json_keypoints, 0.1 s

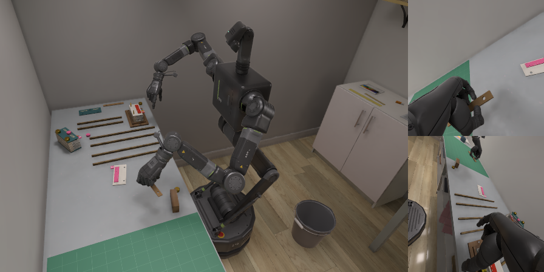R 323 -381 967, 0 0 -100, 64 77 0, 59, tips 15 -4 124, 15 97 125, 6 43 74, -10 40 66, -22 39 59. L 518 235 956, 1 0 -100, -97 -23 -1, 6, tips 18 -31 106, 18 -62 108, 6 -44 69, -10 -41 61, -21 -40 55. Base. Camera 653 1018 1811, -34 -72 -61, -92 39 6
{"right": {"points": [322.9, -381.8, 1086.9, 297.3, -411.8, 966.8, 348.4, -351.2, 967.0], "thumb": [14.8, -3.9, 124.5], "index": [15.1, 97.3, 125.0], "middle": [6.3, 43.4, 74.1], "ring": [-9.8, 40.3, 65.8], "little": [-21.6, 39.0, 59.3]}, "left": {"points": [516.3, 235.3, 1075.7, 504.9, 231.7, 955.6, 530.4, 237.9, 955.9], "thumb": [17.8, -31.3, 106.1], "index": [18.0, -61.5, 107.7], "middle": [6.4, -43.5, 68.5], "ring": [-10.0, -41.0, 60.9], "little": [-21.4, -40.4, 55.0]}, "base": [0.0, 0.0, 0.000]}

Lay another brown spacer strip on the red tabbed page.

{"right": {"points": [323.5, -382.6, 1086.4, 297.9, -412.5, 966.3, 348.9, -351.8, 966.5], "thumb": [14.8, -3.8, 124.5], "index": [15.1, 97.5, 125.0], "middle": [6.4, 43.5, 73.8], "ring": [-9.9, 40.1, 65.3], "little": [-21.4, 39.0, 59.5]}, "left": {"points": [550.8, 183.0, 1085.8, 542.5, 175.0, 965.8, 563.7, 186.7, 966.0], "thumb": [17.7, -32.3, 105.1], "index": [18.2, -59.2, 106.6], "middle": [6.4, -43.5, 68.7], "ring": [-10.1, -41.2, 61.1], "little": [-20.8, -40.4, 55.2]}}
